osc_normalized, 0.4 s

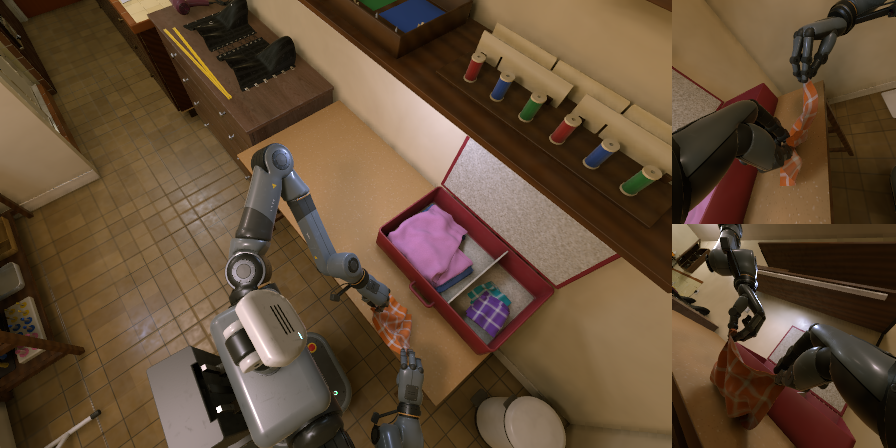R 376 -142 155, 52 60 -60, 39 45 80, 0, tips 16 40 124, 24 50 125, 6 49 125, -14 43 56. L 379 31 154, 2 -9 -100, -59 80 -9, 0, tips 18 -43 121, 24 -57 125, 6 -52 123, -14 -43 56. Base. Camera 132 -133 1218, 24 40 -88, 86 -51 0

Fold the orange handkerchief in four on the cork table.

[0.005, -0.161, 0.126, -0.042, 0.018, -0.033, 1.00, 0.006, 0.019, -0.007, 0.000, -0.015, 0.000, 0.000, -0.007, -0.007, 0.000, 0.000, 0.000, -0.018, -0.123, 0.114, -0.018, -0.014, 0.038, 1.00, 0.000, 0.000, 0.000, 0.000, 0.000, 0.000, 0.000, 0.000, 0.000, 0.000, 0.000, 0.000, 0.000, 0.000, 0.000]
